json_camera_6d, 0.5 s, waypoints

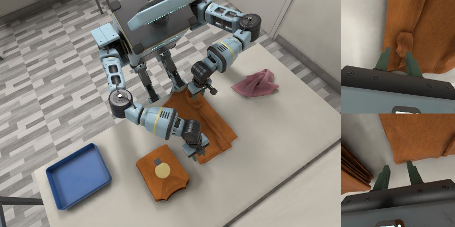R 134 202 943, 25 64 73, 84 -51 16, 40. L 148 -96 1059, 6 43 90, -85 49 -17, 36. Base. Camera 999, -7 -43 -90
{"right": {"position": [0.134, 0.202, 0.943], "rotation": [-0.474, -0.575, 0.667, 0.845, -0.510, 0.161], "gripper": 0.040}, "left": {"position": [0.148, -0.096, 1.059], "rotation": [0.520, 0.758, -0.393, -0.852, 0.494, -0.174], "gripper": 0.036}, "base": [0.000, 0.000, 0.000]}

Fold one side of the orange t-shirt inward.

{"right": {"position": [0.134, 0.201, 0.943], "rotation": [-0.474, -0.575, 0.667, 0.845, -0.511, 0.160], "gripper": 0.040}, "left": {"position": [0.146, -0.076, 1.105], "rotation": [0.520, 0.758, -0.393, -0.852, 0.494, -0.173], "gripper": 0.030}, "base": [0.000, 0.000, 0.000]}
